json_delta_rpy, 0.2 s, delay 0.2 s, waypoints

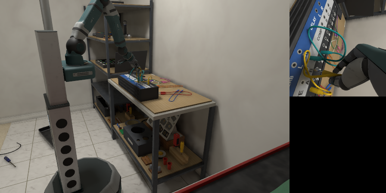R 551 88 990, 45 -39 -80, 62 78 -4, 2, tips 14 34 124, 16 58 125, 6 45 63. Base. Camera -190 -1230 1339, 48 80 -35, 86 -51 0

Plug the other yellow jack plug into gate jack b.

{"arm": {"position": {"x": 3.1, "y": -0.6, "z": -19.0}, "rotation": {"roll": -0.1, "pitch": -0.5, "yaw": 0.0}, "grip": 0.00, "thumb": {"thumb_x": 2.1, "thumb_y": 12.0, "thumb_z": -4.0}, "index": {"index_x": 1.9, "index_y": -10.5, "index_z": -3.0}, "middle": {"middle_x": -0.1, "middle_y": -0.1, "middle_z": 0.7}}, "base": {"forward": -0.1, "left": 0.0, "turn_left": 0.0}}
